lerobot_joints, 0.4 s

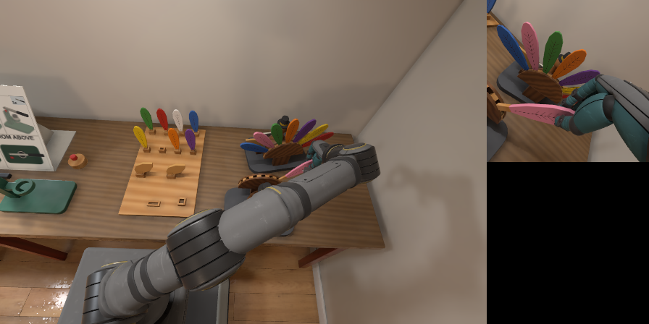R joints 77 38 22 65 24 62 -71, 390 -426 238, 4 1 -100, 100 2 4, 2, tips 12 31 104, 19 45 106, 2 46 106. Torso joints 575. Base. Camera 48 -207 770, 53 -4 -85, 2 -100 6
{"j1.pos": 76.7, "j2.pos": 37.6, "j3.pos": 21.7, "j4.pos": 64.8, "j5.pos": 24.1, "j6.pos": 62.4, "j7.pos": -70.5, "grip.pos": 2, "thumb_x.pos": 12.2, "thumb_y.pos": 31.2, "thumb_z.pos": 104.3, "index_x.pos": 18.6, "index_y.pos": 45.3, "index_z.pos": 105.6, "middle_x.pos": 1.9, "middle_y.pos": 45.7, "middle_z.pos": 106.3, "t1.pos": 575.5, "forward.pos": 0.0, "left.pos": 0.0, "turn_left.pos": 0.0}

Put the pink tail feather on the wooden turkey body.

{"j1.pos": 80.6, "j2.pos": 35.7, "j3.pos": 24.3, "j4.pos": 71.0, "j5.pos": 29.1, "j6.pos": 58.0, "j7.pos": -75.7, "grip.pos": 0, "thumb_x.pos": 12.2, "thumb_y.pos": 39.9, "thumb_z.pos": 101.4, "index_x.pos": 17.9, "index_y.pos": 40.8, "index_z.pos": 103.8, "middle_x.pos": 2.4, "middle_y.pos": 42.7, "middle_z.pos": 105.0, "t1.pos": 575.5, "forward.pos": 0.1, "left.pos": 0.0, "turn_left.pos": 0.0}
